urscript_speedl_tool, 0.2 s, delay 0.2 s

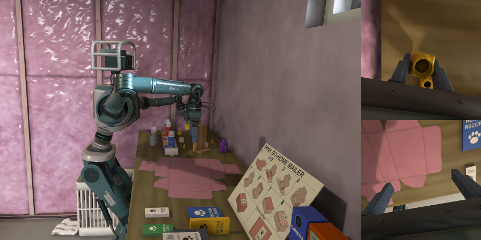R 69 343 1271, 0 100 0, 6 0 -100, 110. L 78 509 2328, 43 90 -2, -7 1 -100, 39. Base. Camera 1424, 1 21 98, 100 -4 0

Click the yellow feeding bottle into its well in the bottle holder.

speedl(in_tool([0.000, 0.000, 0.000, 0.00, 0.00, 0.00]), a=5) # right
rq_move(0) # right
speedl(in_tool([-0.003, 0.280, -0.024, -0.39, 0.01, 0.82]), a=5) # left
rq_move(185) # left
set_base([0.000, 0.000, 0.00])
